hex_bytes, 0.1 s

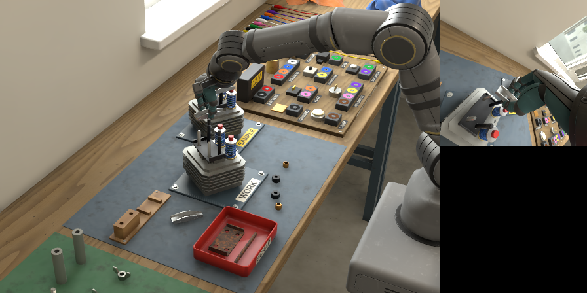R -14 716 1217, 5 100 3, -45 0 89, 15, tips 13 25 104, 18 52 105, 3 53 105. Base. Camera 887, 1 55 83, 100 -2 0

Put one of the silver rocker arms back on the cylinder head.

80480381D7EB8167DFFFB800800800800800800800800800800800800
